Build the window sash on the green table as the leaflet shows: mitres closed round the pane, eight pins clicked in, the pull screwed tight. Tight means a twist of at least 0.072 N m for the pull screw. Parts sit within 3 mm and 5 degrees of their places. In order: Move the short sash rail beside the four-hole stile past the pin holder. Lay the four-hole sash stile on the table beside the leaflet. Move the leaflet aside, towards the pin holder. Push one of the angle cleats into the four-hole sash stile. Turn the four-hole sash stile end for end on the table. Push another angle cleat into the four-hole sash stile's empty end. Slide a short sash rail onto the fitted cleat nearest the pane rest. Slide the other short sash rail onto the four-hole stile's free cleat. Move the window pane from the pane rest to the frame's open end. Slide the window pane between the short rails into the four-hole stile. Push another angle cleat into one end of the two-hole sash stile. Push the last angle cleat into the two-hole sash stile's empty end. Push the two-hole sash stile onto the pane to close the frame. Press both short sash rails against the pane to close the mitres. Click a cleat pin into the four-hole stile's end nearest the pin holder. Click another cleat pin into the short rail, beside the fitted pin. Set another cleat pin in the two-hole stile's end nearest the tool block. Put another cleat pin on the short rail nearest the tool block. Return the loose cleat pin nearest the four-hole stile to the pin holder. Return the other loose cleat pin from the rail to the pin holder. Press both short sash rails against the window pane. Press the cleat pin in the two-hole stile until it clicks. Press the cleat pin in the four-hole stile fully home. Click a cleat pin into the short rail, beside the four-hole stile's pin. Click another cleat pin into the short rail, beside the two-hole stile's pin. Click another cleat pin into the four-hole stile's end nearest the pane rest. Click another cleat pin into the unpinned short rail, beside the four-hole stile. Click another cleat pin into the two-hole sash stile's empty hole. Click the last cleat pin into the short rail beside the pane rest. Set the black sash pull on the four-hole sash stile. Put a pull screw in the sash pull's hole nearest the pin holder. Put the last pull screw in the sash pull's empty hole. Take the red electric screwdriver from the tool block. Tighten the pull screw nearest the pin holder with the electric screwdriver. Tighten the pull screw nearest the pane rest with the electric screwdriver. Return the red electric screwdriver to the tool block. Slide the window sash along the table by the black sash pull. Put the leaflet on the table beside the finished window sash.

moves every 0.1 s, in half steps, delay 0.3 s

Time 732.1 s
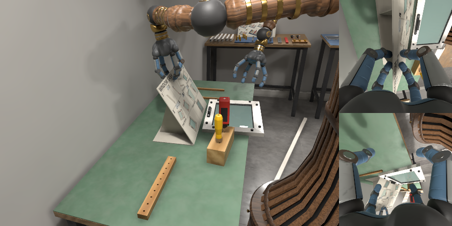C527 R613638615464585462510463408149t500416679i585500679m500584679r416500679e697500677 L500600544518598495584487552043t500535678i529500679m501473678r471501678e532525453

Lr499500500
L502496498
L496482498502500506500
L492464501503500510500
L490452501503500512500
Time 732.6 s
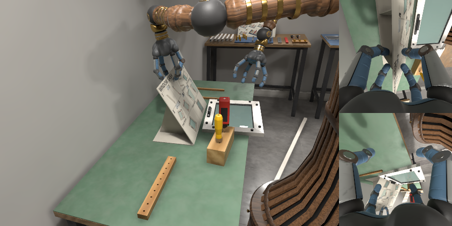C527 R613638615464585462510463408149t500416679i585500679m500584679r416500679e697500677 L500600544518598495584487552054t500537679i537500679m500464679r464500678e532525453

R504498498 L494446498503500514500e497466490
R504488506e488480501 L516444493505500516500e498462472
R507478516e488464499 L539442484505500516500e497466456
R507474518e488458497 L552450463503500512500e504474444
